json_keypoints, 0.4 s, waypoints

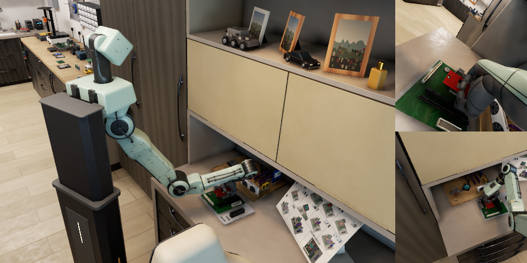R 524 -262 43, -1 2 -100, 44 90 1, 0, tips 22 43 129, 25 67 131, 8 54 76, -13 51 68. Base. Camera -702 -895 1148, 73 49 -47, 56 -83 1
{"arm": {"points": [526.2, -264.0, 163.2, 520.0, -270.6, 43.1, 528.9, -252.7, 43.3], "thumb": [22.5, 43.0, 128.8], "index": [24.5, 67.3, 130.8], "middle": [8.3, 53.7, 76.2], "ring": [-13.4, 51.3, 67.8]}, "base": [0.0, 0.0, 0.000]}

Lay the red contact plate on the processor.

{"arm": {"points": [527.6, -262.8, 144.0, 520.5, -270.3, 24.0, 529.6, -252.0, 24.1], "thumb": [23.4, 48.5, 125.4], "index": [25.5, 62.1, 127.8], "middle": [8.3, 53.2, 76.9], "ring": [-13.3, 50.5, 68.3]}}
